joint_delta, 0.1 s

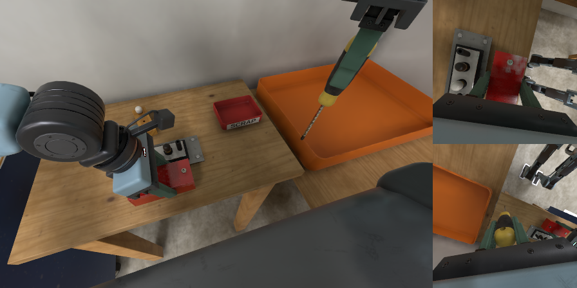R joints 148 57 -78 120 124 -112 -145, 362 -263 260, -2 -1 -100, -59 81 0, 31. L joints 143 30 -112 126 100 -51 1, 382 30 53, 0 -33 -94, -100 -1 0, 58. Torso joints 368. Base. Camera 198 -22 399, 56 -17 -81, -30 -96 0

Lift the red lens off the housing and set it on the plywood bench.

R500500500499500500500469 L492498494500487505504496 B500500500
